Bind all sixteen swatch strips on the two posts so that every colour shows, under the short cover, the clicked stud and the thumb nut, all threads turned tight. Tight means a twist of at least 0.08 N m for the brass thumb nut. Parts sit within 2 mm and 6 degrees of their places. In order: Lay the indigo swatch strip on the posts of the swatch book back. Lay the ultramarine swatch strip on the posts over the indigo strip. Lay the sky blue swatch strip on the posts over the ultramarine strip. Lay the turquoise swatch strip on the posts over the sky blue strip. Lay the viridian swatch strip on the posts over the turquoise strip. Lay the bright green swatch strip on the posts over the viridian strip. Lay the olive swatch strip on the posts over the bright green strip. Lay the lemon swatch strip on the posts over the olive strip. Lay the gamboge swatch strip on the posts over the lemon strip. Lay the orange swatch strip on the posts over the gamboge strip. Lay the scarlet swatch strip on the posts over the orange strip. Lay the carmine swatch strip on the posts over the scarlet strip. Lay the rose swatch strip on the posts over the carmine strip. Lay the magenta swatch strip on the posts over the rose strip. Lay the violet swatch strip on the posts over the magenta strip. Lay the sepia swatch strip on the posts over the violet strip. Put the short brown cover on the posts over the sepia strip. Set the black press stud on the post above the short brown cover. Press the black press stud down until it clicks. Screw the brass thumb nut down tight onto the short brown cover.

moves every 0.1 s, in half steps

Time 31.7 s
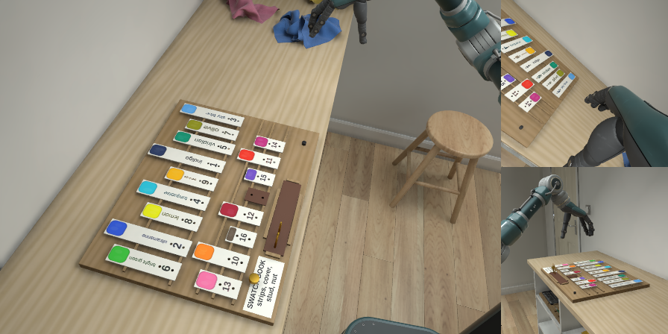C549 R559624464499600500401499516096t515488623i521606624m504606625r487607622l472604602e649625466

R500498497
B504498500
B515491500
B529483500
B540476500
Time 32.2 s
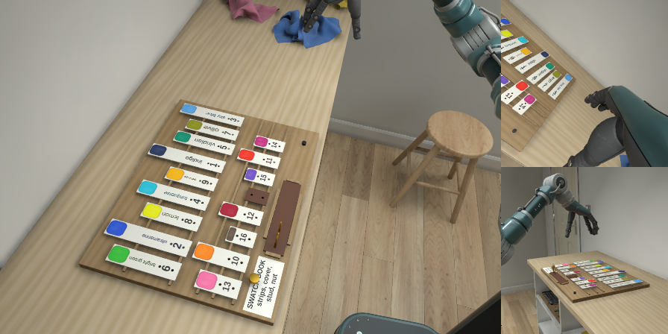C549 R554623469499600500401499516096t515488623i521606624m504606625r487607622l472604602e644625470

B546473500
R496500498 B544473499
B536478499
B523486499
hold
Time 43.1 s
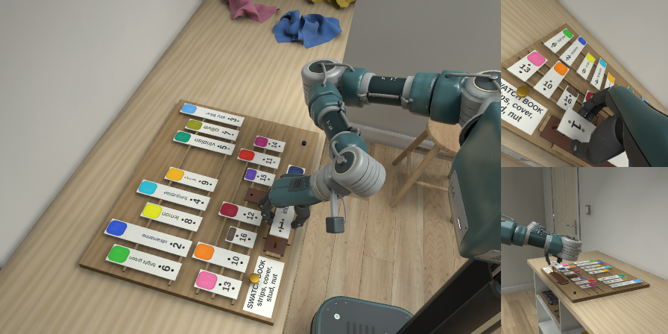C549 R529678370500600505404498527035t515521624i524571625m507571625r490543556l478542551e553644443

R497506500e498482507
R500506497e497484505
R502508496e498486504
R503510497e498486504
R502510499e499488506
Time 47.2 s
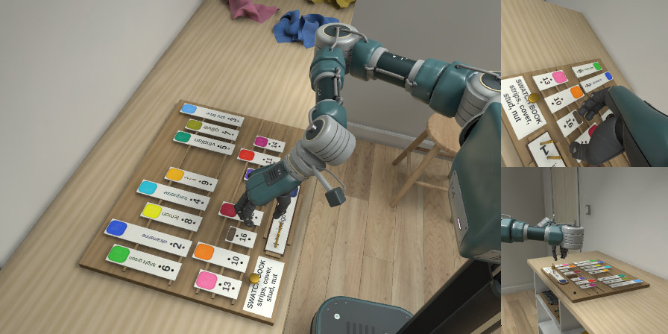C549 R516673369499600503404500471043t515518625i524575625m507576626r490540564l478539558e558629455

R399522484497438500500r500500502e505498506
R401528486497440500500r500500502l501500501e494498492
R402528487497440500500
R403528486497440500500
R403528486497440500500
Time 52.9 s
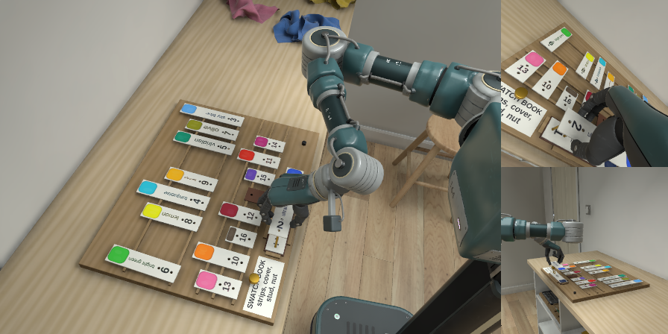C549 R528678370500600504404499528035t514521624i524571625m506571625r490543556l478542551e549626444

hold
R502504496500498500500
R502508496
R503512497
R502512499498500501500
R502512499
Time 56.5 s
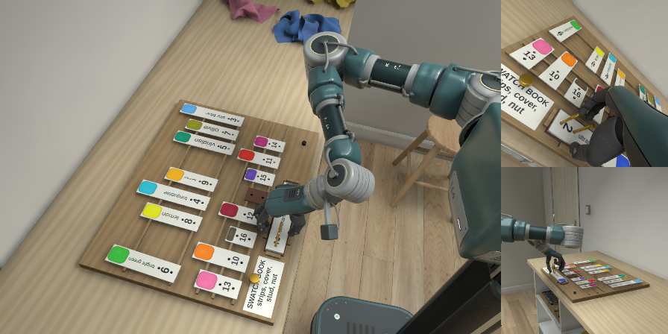C549 R528688373499600503402499520043t515518624i524575625m506575626r490542557l478541551e552631447

R475488580500458500500r500498506l500499504
R470492597499452498500r500499504l501498504
R466494610499448498500l501499504e632456617
R463496616497446500500r500500502l501499504e634458594
R461496617498448501500
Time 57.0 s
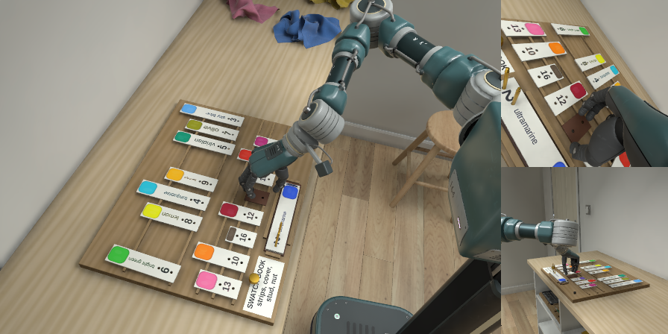C549 R520687397500600503402500482043t515517624i524575625m506575626r491540562l479539558e580621474

R462496614500450500500r500500502
R466494603500452500500r500500502
R468494593498456501500
R470494589498460501500r499500502
R471496588500462500500l500500501
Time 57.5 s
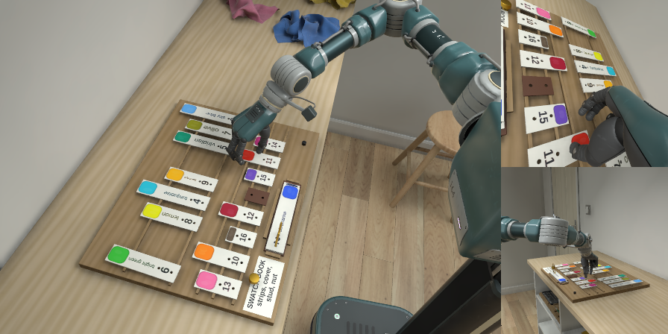C549 R511686426499600501418500442043t515517624i524575625m506575626r490540565l479539559e597616482

R471496588500460500500r500500501
R471498594500456500500
R465496606500452500500
R465494609500448500500
R466496603500446500500
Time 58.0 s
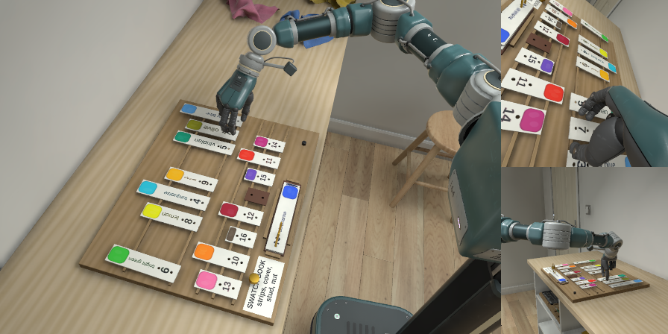C549 R503685453499600500447500415043t515517624i524575625m506575626r490540566l479539560e594620480

R473504584500448500500
R480516561500454500500
R489522534500468500500
R497520513500484500500
R501512502503494500500
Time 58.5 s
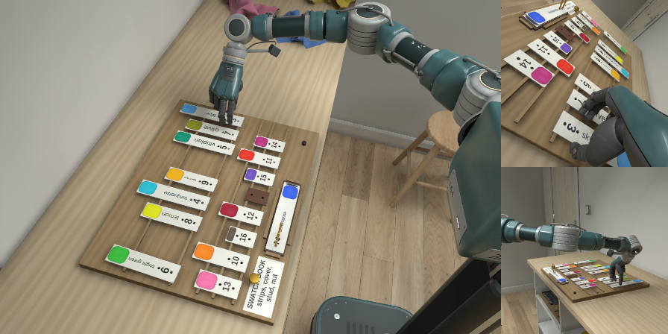C549 R498689464499600499473499404043t515517624i524575625m506575626r490540566l479539560e580625474

R503504497
hold
hold
hold
R502506499
R502516499
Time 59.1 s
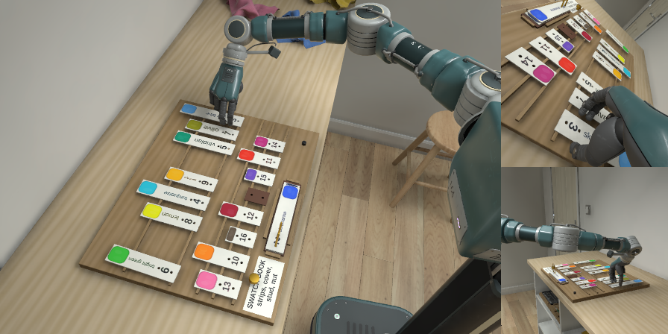C549 R499690465499600500474500403043t515517624i524575625m506575626r490540566l479539560e580625474

R502520499
R500514497
R502506496
hold
R503500497m501501500
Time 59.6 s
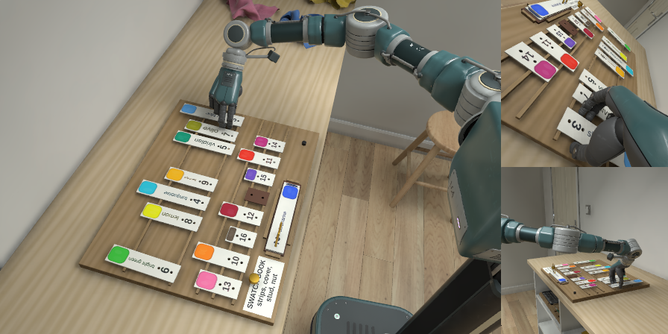C549 R498693464499600500474500403043t515517624i524575625m506575625r490540566l479539560e579627473

hold
hold
R503500497
R503502497t501501500
hold
Rm500501500
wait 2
Rt500505500i500495500m500495500
hold
Rt500505500
Rt501500500i500495500m499500500
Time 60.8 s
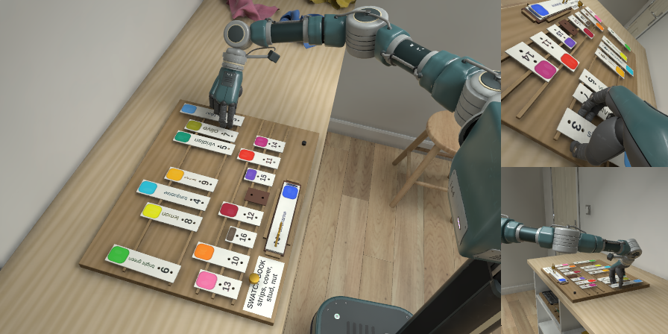C549 R498693464499600500474500403038t515519625i524571626m506572625r490540566l479539560e579627473

Rt501505499i500498499m500498499l500500499
Rt501512498i499495499m500495499r500500498l500501498
Rt501519496i499493498m500492498r500500497l501500497
Rl501501497
R502496496500502500500t502518496i499492498m499492497r500500497
R503486497m499492498r500500497l501500498
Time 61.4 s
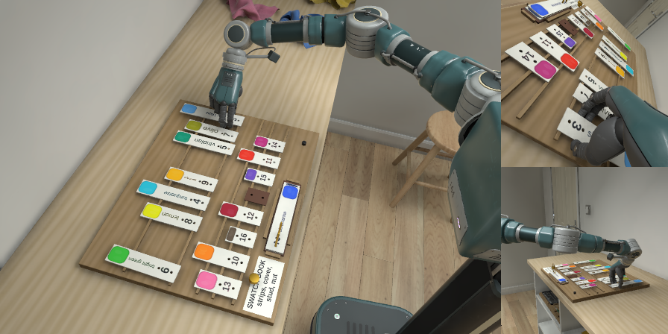C549 R498693465499600500473500404035t515521624i524571625m506571625r490540562l479540556e579627473

R503468495498510501500i499492499l500500498
R505450488498522501500r500500497l500500498
R514446463501534502500
R524458429503542500500i499491498r500501497l500501498e565470532
R535474401501546502500e562470529
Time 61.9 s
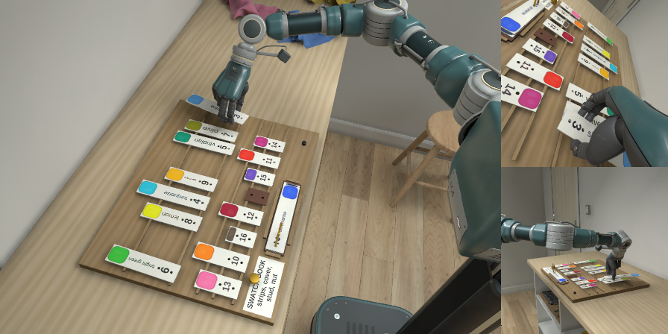C549 R501683455499600501450501413035t515521624i524571625m506571625r491541558l479540553e590622479

R537482390501546502500
R538486386500546500500t501517496r499501499l500501498
R538488386498546501500
R540488387498546501500
R538488389500544500500r500501499
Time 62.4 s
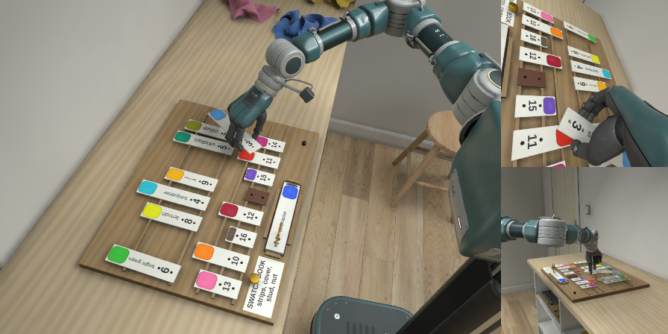C549 R511680428498600502420500440035t515521624i523571625m506571625r490542557l478541551e599616482

R537488390500544500500
R537488390500546500500
R537486390500548500500
R535486388500548500500
R534488390501548502500e397504450
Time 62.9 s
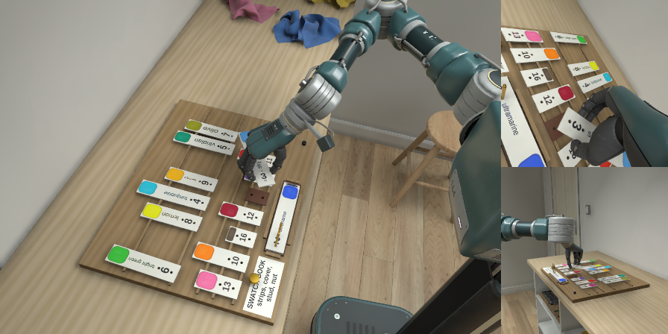C549 R519677400500600503403500476035t515521624i523571625m506571625r490542556l478541551e586616477

R534488390501548502500e382498429
R535488391501546502500e376498408
R535490394500546500500e379502393
R531492408500546500500
R524506429502542499500
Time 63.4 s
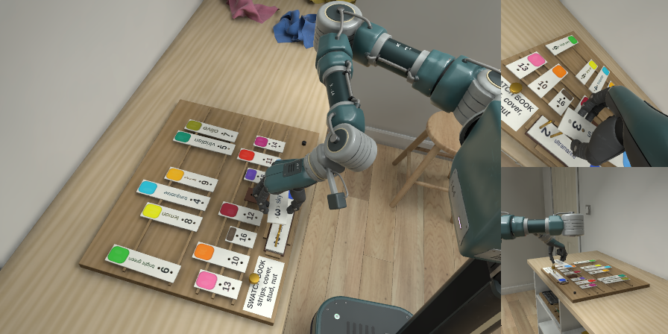C549 R526675376500600503401499512035t515521624i523571625m506571625r490542556l478541551e556616454

R517516455503532500500
R511516478500518500500
R503512495500508500500
hold
Rt500517496m500491497r500501499
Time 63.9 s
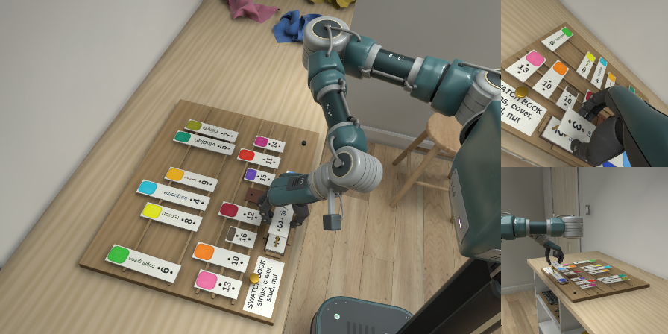C549 R528678371501600504404500527035t515521624i523571625m506571625r490542556l478541551e549620444

hold
hold
R502500496
R502504496501498502500
R502508496
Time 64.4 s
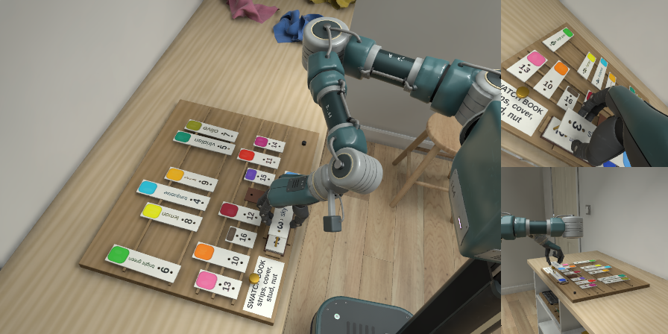C549 R528679370500600504404499527035t514521624i523571625m506571625r490543556l478541551e549620444

R503510497
R503510497
R502512499
R502512499
R502512499
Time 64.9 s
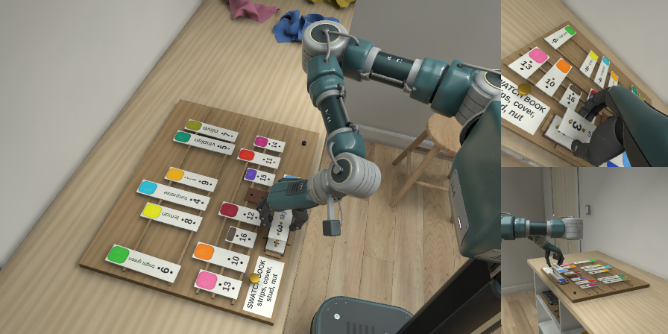C549 R528682370500600504404499526035t514521624i523571625m506571625r490543556l478541551e549622444

R503512497
R503512497
R502512496
R500510497e500502503
R502510499e500500500
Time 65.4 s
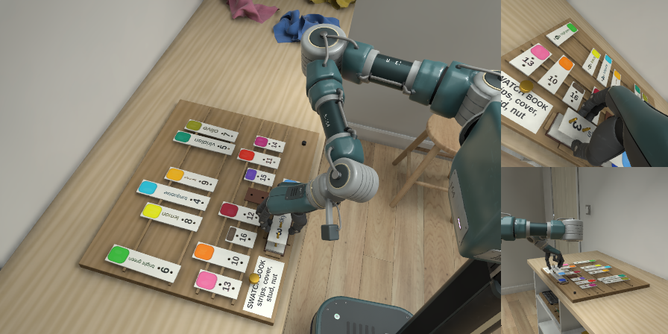C549 R528685370500600504404499526035t514521624i523571625m506571625r490543556l478541551e549624443

R502510499t502517497e501502504
R503512497e501508502
R503512497e501508502
R503512497e501506504
R500512497e500502500
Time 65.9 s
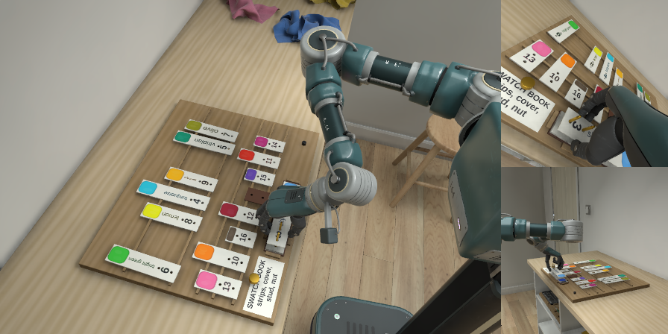C549 R529688370500600504404499526035t514521624i523571625m506571625r490543556l478541551e549625443

R500512497e501506504
R503510497e501508502
R503512497e501508502
R503512497
R503508497
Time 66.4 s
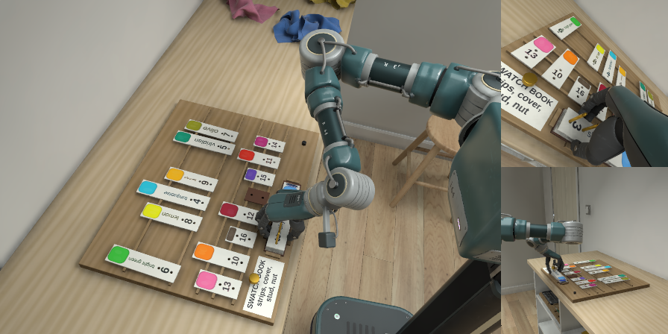C549 R529691370500600504404499527035t514521624i523571625m506571625r490543556l478541551e549627443

hold
hold
R502500499t501515497i500493499
R500502497t501507499i500497500m500496499
Rt500499500i499500500m500501500
R503502497i500501500
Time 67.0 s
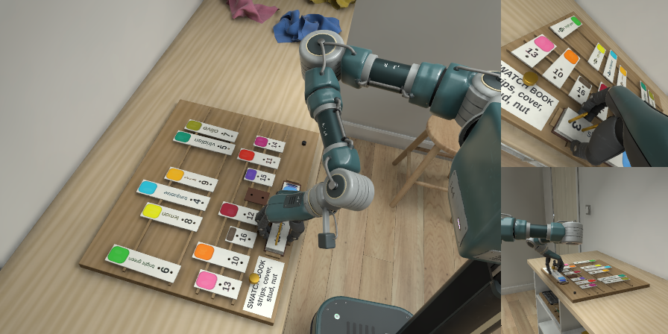C549 R529692370500600504404499526037t515520625i524572626m506572625r490543556l478541551e549628443

Rt500499500i500502500m500502500
R503498497t500498500i500502500m500502500
R502488499t500497500i500502500m500502500
R500476497498496501500t500498500
R500456497498484501500r500499501l500499501
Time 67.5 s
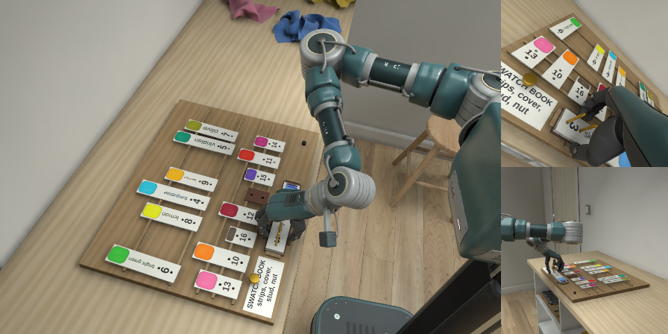C549 R529690370500600504403499526043t514517625i524575626m506575626r490543556l478541551e549627443

R500440500499470498500r500499502l501497503
R488430505499454498500r500498506l500498505e534440557
R472432513499444498500t500501500r500499504
R448454522500440500500r500497504l500500503
R427480531499440498500r500498503l500501503
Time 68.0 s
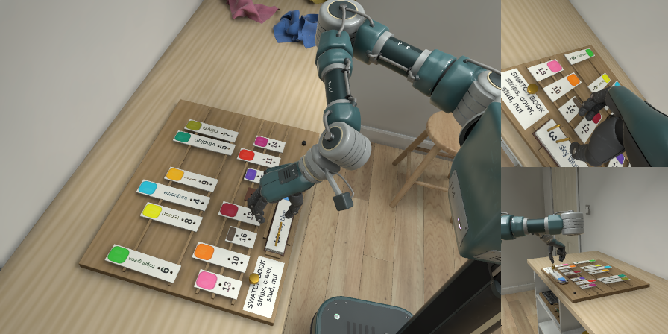C549 R523675373499600503401500486043t514518625i524575626m506575626r490540561l478539556e558614457

R417502537499440498500r500499503e552490551
R415510538497438500500r500500502l501500502e539492535
R418518536498438501500r500500502
R420524535498440501500r500501502l501500501e507494505
R423528535499442498500l500500501
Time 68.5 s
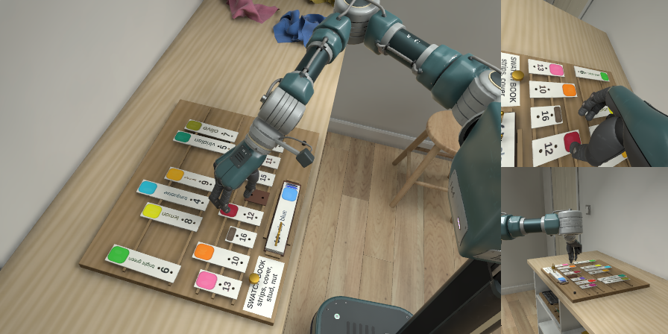C549 R502677382499600502422501437043t515518625i524575626m506575626r490539565l479539559e566612464

R424522534498446501500
R427522531498446501500
R429528533500444500500
R438532525500446500500
R454538517498452501500
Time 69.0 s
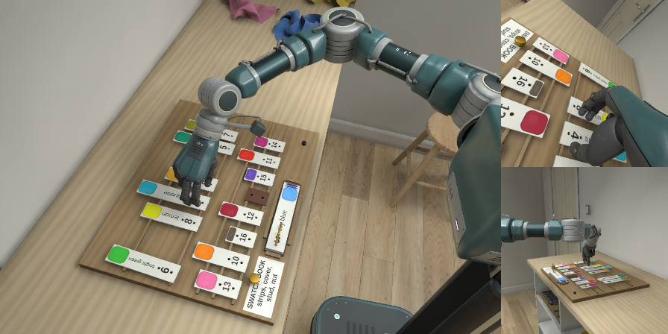C549 R483684391500600501459501409043t515518625i524575626m506575626r490540566l479539559e559623457

R476534509498468501500
R493524504500484500500
R501510502501494502500
R503504497
hold
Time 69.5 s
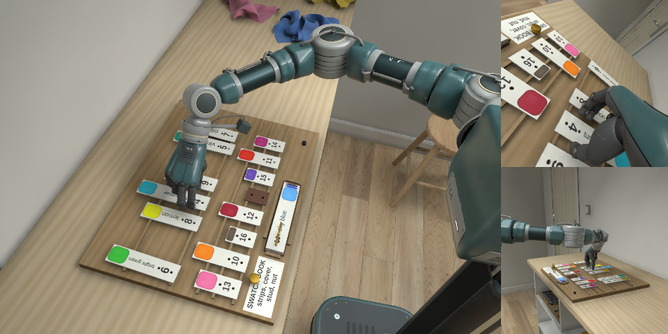C549 R480689393499600500474500403043t515518625i524575626m506575626r490540566l479539559e556629453

hold
R502500499
R502508499
R502516499
R502518496
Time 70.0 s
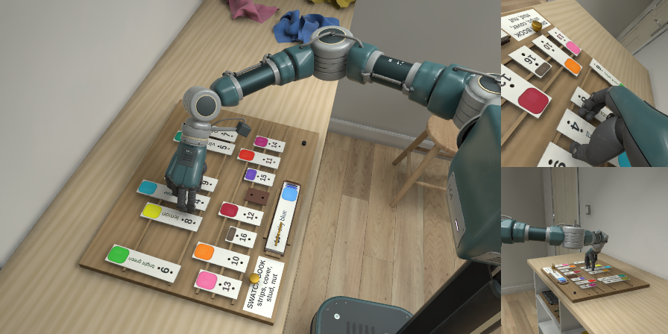C549 R480692393499600500474500403043t515518625i524575626m506575626r490540566l479539559e555630452

R502514496
R502508499
hold
R502500499m500501500
hold
hold
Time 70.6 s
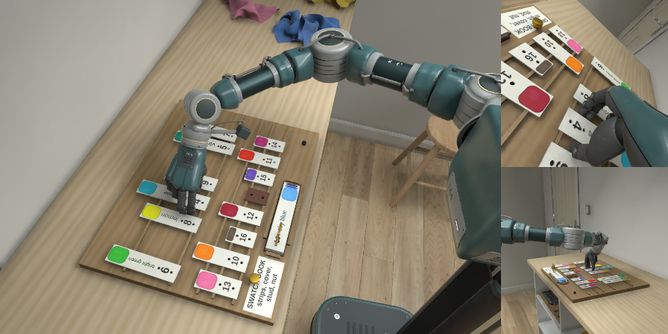C549 R480693393499600500474500403043t515518625i524575626m506576625r490540566l479539559e555631452

hold
R503502497
hold
Rt501500500i500501500
R502502499
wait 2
Rt500505500i500495500m500495500
hold
Rt500505500i500494500m500495500
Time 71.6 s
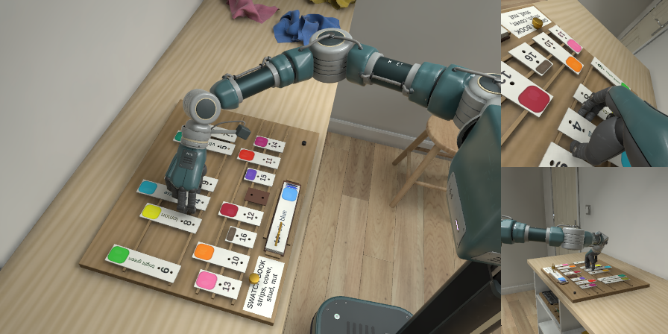C549 R480693393499600500474500403038t515520625i524573626m506573626r490540566l479539559e555631452

Rt500501500i500497500m500500499
Rt501507499i500497499m500497499
Rt501514497i499494498m500494498r500500497l500500497
Rt502519496i499492498m500491498l501500497
Rr500500497
R502498496500502500500t501519496i499492499r500500497l501501498
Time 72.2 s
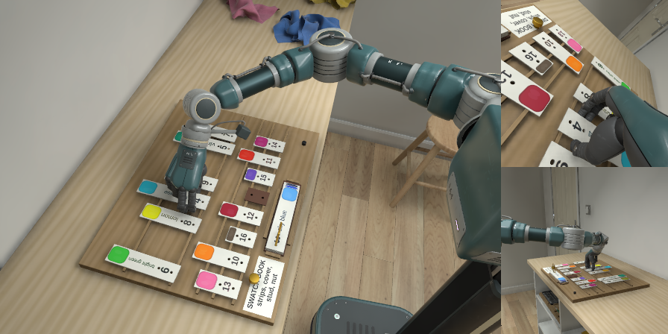C549 R480693393499600500474500403035t515521624i524571625m506571625r490540563l479539557e555631452

R502488496l500500498
R506470495500510500500t501518496r500500497l500500498
R511448494500522500500i499491498r500500497l500500498
R527442488501538502500e525448537
R548452479501552502500r500501498l500501498
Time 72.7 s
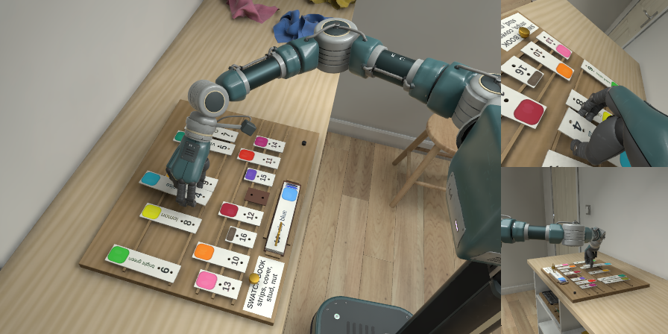C549 R481686392499600500464500407035t515522624i524571625m506572625r491540559l479540554e558625456

R563466469501556502500
R567474466500556500500
R567480466500554500500r499501498l500501499e524462519
R567482466500556500500e517484514
R570480466500558500500e505496503
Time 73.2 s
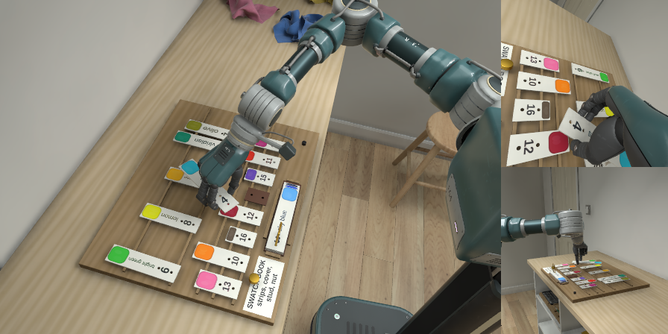C549 R496679385499600502425500434035t515522624i524571625m506572625r490541557l478541552e565613463

R569476464501560502500m499491497r500502499l500500499e495494497
R572480465501562502500
R571480463501562502500
R573482463500562500500
R573486463502562499500e447492438
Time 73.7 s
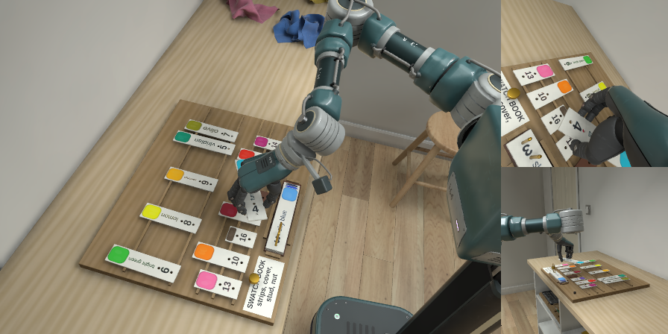C549 R516674376499600502401499486035t515521625i524571625m506571625r490543556l478541551e560612458

R570496466502560499500e442490423
R556514470503552500500e445494421
R540528480502540499500e460508435
R522528489503524497500
R509518495502510499500
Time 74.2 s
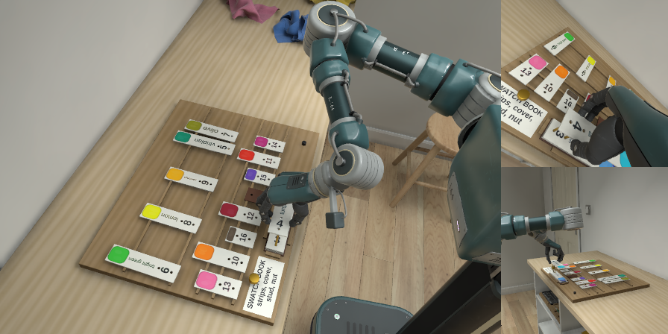C549 R528677370500600504403499525035t515521625i524571625m506571625r490543556l478541551e548612443

R503510497
hold
R502500499502500499500
hold
hold
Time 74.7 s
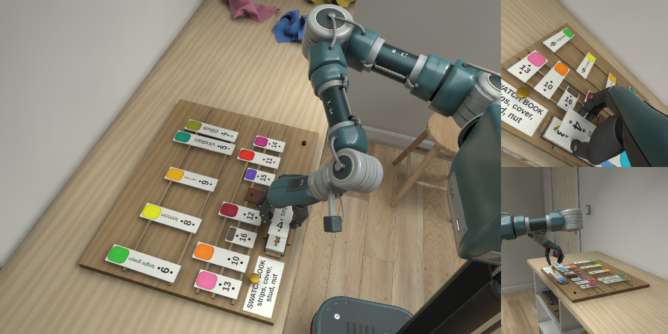C549 R528678370500600504404499527035t515521625i524571625m506571625r490543556l478541551e548613442

R502500496
R502502496500498500500
R502506496
R502510499
R502512499
R502512499
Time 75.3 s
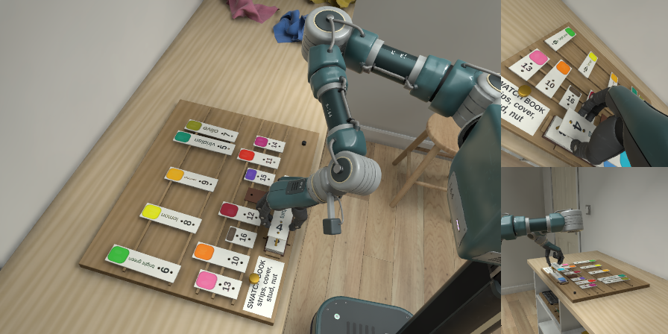C549 R528680370500600504403499526035t515521625i524571625m506571625r490543556l478541551e548614442

R503512497
R503512497
R502498499
R500492497
hold
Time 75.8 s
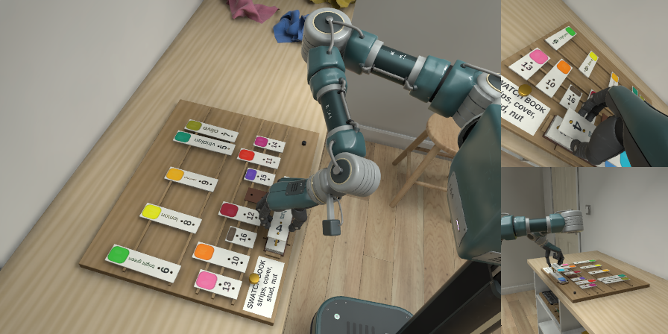C549 R528681370500600504403499526035t515521625i524571625m506571625r490543556l478541551e548615442

hold
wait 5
R502502496
R502506496
R503510497
R502512499
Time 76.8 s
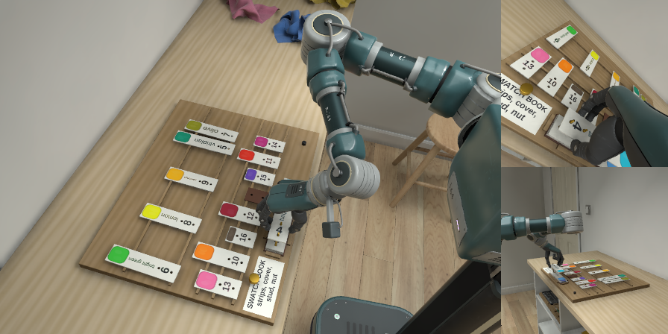C549 R528683370500600504403499526035t515521625i524571625m506571625r490543556l478541551e548616442

R502512499498500501500
R500512497
R503512497
R503512497
R502512499
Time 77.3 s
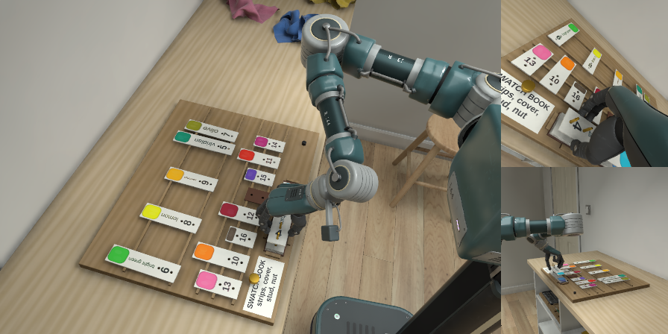C549 R528686370500600503403499526035t515521625i524571625m506571625r490543556l478541551e548618442

R500512497
R500510497
R503510497
R503512497
R503512497
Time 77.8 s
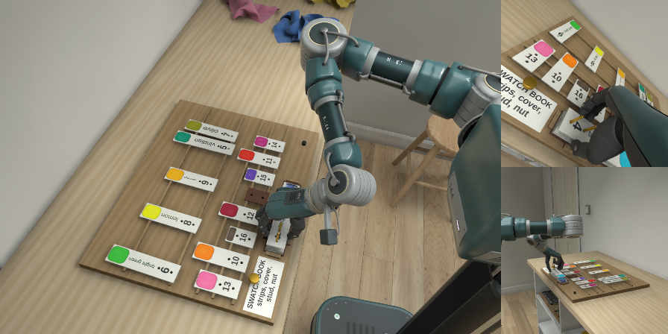C549 R528689370500600503403499526035t515521625i524571625m506571625r490543556l478541551e547620442

R502512499
R502512499
R500510497
R500506497
hold
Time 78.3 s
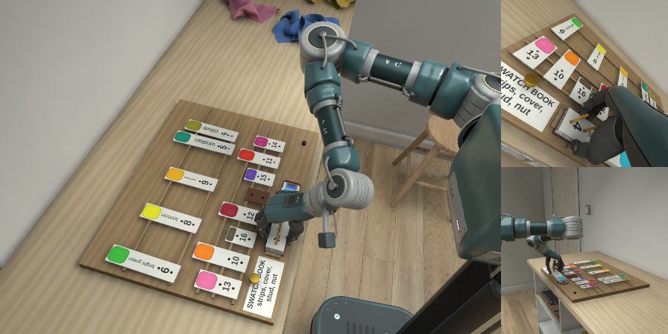C549 R528691370500600503403499526035t515521625i524571625m506571625r490543556l478541551e547622441

R503500497
hold
Rt500514497i499494499m500494498
Rt500505499i500498499m500498499
R502502499t500499500i500501500m500501500
Rt500499500i500501500m500501500
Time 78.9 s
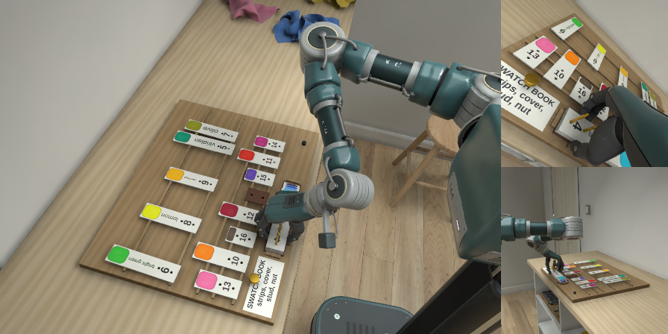C549 R528691370500600503403499526037t514520624i524572625m506572625r490543556l478541551e547622441

R502502499t500498500i500502500m500502500
Rt500498500i500502500m500502500
R502498496t500498500i500502500m500502500
R502488499500498500500r500499502l500499501e501484502
R500480503502496499500t501499500i500501500r500498504l500499503
R489474522502484496500t501500500r500497505l501498506
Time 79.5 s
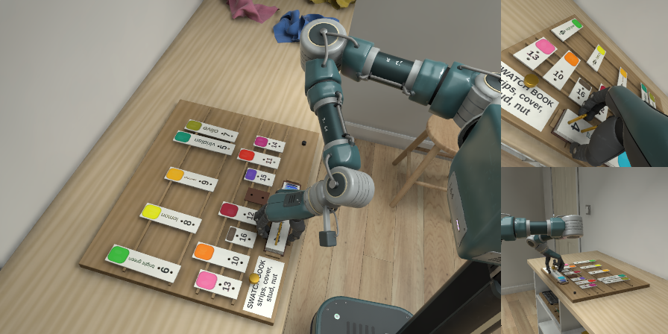C549 R528690370500600503403499525043t514518625i524575625m506575625r490542557l478541551e548620442

R479474543503470495500r500499506
R467472571502456493500l501500502
R460474590502446490500r500500504l500500502
R451472605504442489500r500500502e610458606
R446470611505440491500r500500502e607460586
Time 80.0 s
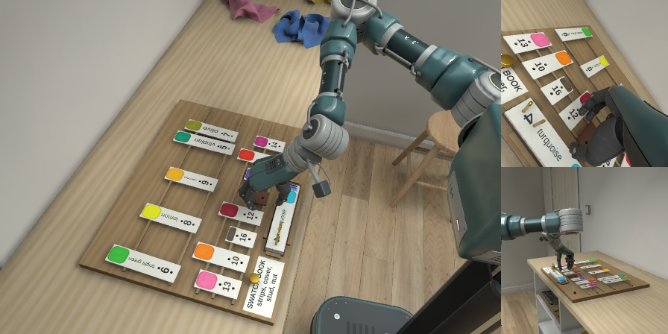C549 R521684386505600507401506492043t515518625i524575625m506575625r490540564l478539557e567610465

R447470608505442491500l500500502e591462560
R448472604504444492500e569474540
R450472600505448493500l501500501e550486526
R452472599505448493500e534496519
R453478600505448491500
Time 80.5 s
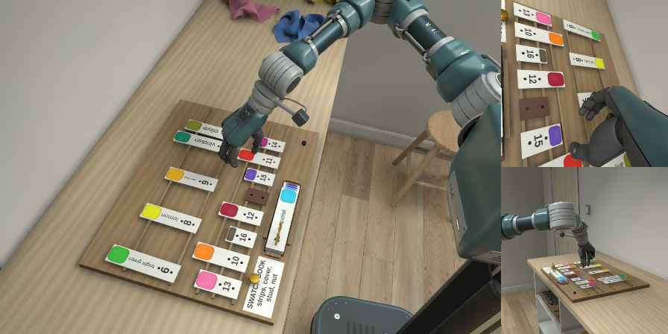C549 R507676417508599515419515443043t515518625i524575625m506575625r490541566l479539559e583604475

R451484605505444491500
R453498603505442491500
R458520588505440491500
R469540564505442491500
R487554531505450491500
